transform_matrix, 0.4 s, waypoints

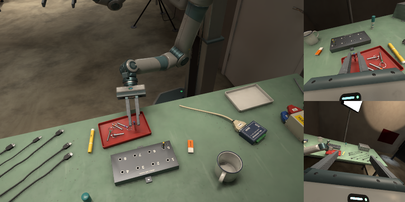R 696 -108 398, 25 94 -22, 96 -23 13, 128. L 527 496 63, 22 83 -51, 97 -26 -1, 23. Camera 637 1089 786, -22 -67 -71, -93 36 -5
right matrix: -0.075 0.965 0.253 0.696 0.249 -0.228 0.941 -0.108 0.966 0.133 -0.223 0.398; gripper: 0.128
left matrix: 0.136 0.967 0.216 0.527 0.496 -0.256 0.830 0.496 0.858 -0.006 -0.514 0.063; gripper: 0.023

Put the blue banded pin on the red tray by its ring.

right matrix: -0.076 0.964 0.253 0.696 0.249 -0.228 0.941 -0.108 0.965 0.134 -0.223 0.398
left matrix: 0.160 0.965 0.207 0.518 0.587 -0.262 0.766 0.462 0.794 -0.001 -0.608 0.042; gripper: 0.013
